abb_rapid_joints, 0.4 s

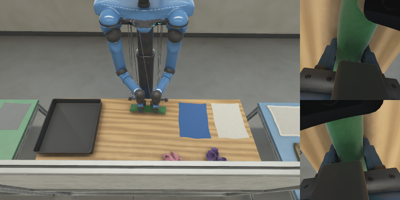R joints -33 -3 107 0 -104 -57, 364 -35 26, 0 0 -100, 100 0 0, 52. L joints -23 -6 111 0 -105 -68, 369 93 26, -1 0 -100, -100 1 1, 51. Torso joints 756. Base. Camera 1074 38 1278, -54 0 -84, 0 100 1
T_ROB_R: MoveAbsJ [-32.6,-2.7,107.3,-0.1,-104.5,-57.3], vmax, fine, tool0;
T_ROB_R: g_MoveTo 51.6;
T_ROB_L: MoveAbsJ [-22.9,-6.1,110.5,0.1,-104.9,-67.7], vmax, fine, tool0;
T_ROB_L: g_MoveTo 51.1;
Set_torso [756.1];
Set_base [0.0,0.0,0.0];

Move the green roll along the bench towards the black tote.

T_ROB_R: g_MoveTo 49.4;
T_ROB_L: g_MoveTo 48.9;
Set_base [1.2,-2.7,0.0];
